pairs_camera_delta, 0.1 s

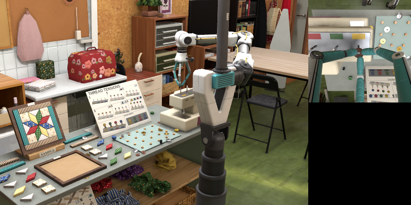R 165 -114 2394, -1 95 32, -96 8 -27, 10, tips 0 -12 198, 10 5 199, -9 7 198. Base. Camera 1717, 1 -95 -32

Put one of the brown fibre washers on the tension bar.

position x=+0 y=+6 z=+3 rotation rx=+0.1 ry=+0.0 rz=+0.0 grip=-10 thumb thumb_x=+0 thumb_y=+9 thumb_z=-3 index index_x=-13 index_y=-7 index_z=-5 middle middle_x=+11 middle_y=-8 middle_z=-5 | base forward=+0 left=+0 turn_left=+0.0
